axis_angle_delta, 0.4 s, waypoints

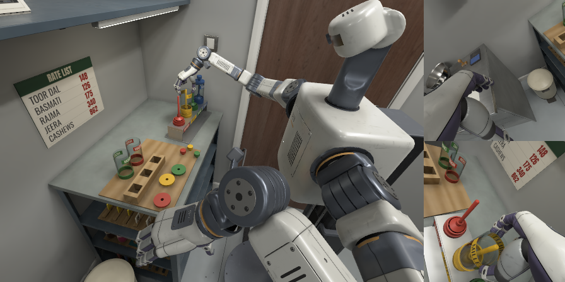R 551 -572 1092, 0 -2 -100, 90 43 0, 60, tips 15 9 124, 24 83 125, 6 84 125, -10 43 56, -22 42 51. L 400 310 1185, 0 0 -100, -100 0 0, 96, tips 15 12 123, 21 -106 124, 4 -106 125, -13 -107 122, -28 -104 102. Base. Camera 350 499 1589, 2 -79 -61, -99 -9 7

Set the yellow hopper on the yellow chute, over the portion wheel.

right position: 0.0 0.0 -1.1; rotation: -0.02 -0.06 1.00 0.5; gripper: 4.5; thumb: 0.1 1.8 -0.2; index: -0.1 -0.8 -0.1; middle: 0.0 -0.9 -0.2; ring: 0.0 -0.1 0.0; little: 0.1 -0.1 0.0
left position: 0.0 0.0 0.0
base: 0.0 0.0 0.0
